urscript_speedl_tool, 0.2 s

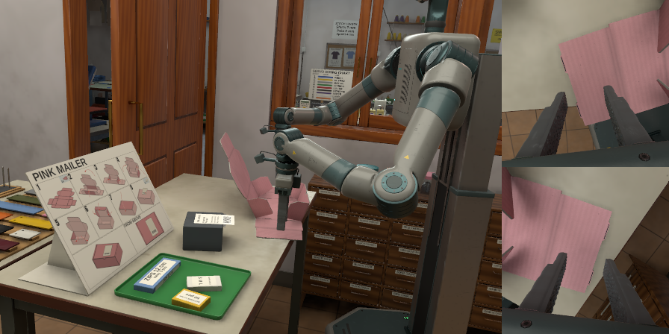R 151 483 1777, 0 99 -11, -9 11 99, 51. L 125 482 1257, 1 99 11, 18 -11 98, 51. Base. Camera 535, 1 24 97, 100 -6 0

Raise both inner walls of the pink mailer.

speedl(in_tool([0.000, 0.000, 0.000, 0.00, 0.00, 0.00]), a=5) # right
rq_move(154) # right
speedl(in_tool([0.000, 0.000, 0.000, 0.00, 0.00, 0.00]), a=5) # left
rq_move(154) # left
set_base([0.000, 0.000, 0.00])
